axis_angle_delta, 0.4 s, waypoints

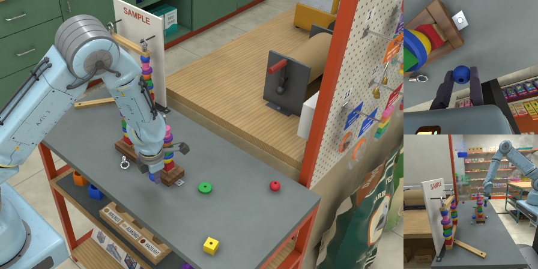R 486 -100 66, 9 -2 -100, -26 -97 0, 30. Camera -66 -765 963, 57 51 -65, 68 -73 2

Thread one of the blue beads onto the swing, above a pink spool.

position: -0.7 3.2 7.5; rotation: -0.01 -0.01 -1.00 16.8; gripper: 0.0
